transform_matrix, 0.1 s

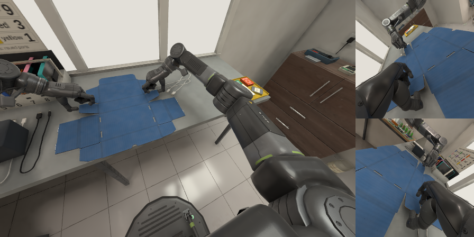R 659 -147 29, 0 17 -99, 0 99 17, 26, tips 17 19 106, 16 75 108, 6 44 75, -10 40 66, -22 39 60. L 655 160 28, 0 -17 -99, -1 98 -17, 25, tips 17 -20 106, 16 -75 107, 6 -44 74, -10 -40 66, -21 -39 60. Base. Head -24 40. Camera 186 -35 446, 53 -31 -79, -40 -91 9
right matrix: -1.000 -0.004 0.001 0.659 -0.004 0.985 0.170 -0.147 -0.002 0.170 -0.986 0.029; gripper: 0.026; thumb: 0.017 0.019 0.106; index: 0.016 0.075 0.108; middle: 0.006 0.044 0.075; ring: -0.010 0.040 0.066; little: -0.022 0.039 0.060
left matrix: -1.000 -0.013 0.002 0.655 -0.014 0.985 -0.172 0.160 0.000 -0.172 -0.985 0.028; gripper: 0.025; thumb: 0.017 -0.020 0.106; index: 0.016 -0.075 0.107; middle: 0.006 -0.044 0.074; ring: -0.010 -0.040 0.066; little: -0.021 -0.039 0.060
base: 0.000 0.000 0.000
head: -0.420 0.699

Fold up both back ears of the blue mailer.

right matrix: -1.000 -0.011 -0.001 0.658 -0.011 0.985 0.175 -0.131 -0.001 0.175 -0.985 0.046; gripper: 0.022; thumb: 0.016 0.023 0.105; little: -0.021 0.039 0.060
left matrix: -1.000 -0.007 0.001 0.653 -0.007 0.984 -0.177 0.144 0.000 -0.177 -0.984 0.044; gripper: 0.021; thumb: 0.015 -0.023 0.106; middle: 0.006 -0.044 0.075; little: -0.021 -0.038 0.060
base: 0.000 0.000 -0.001
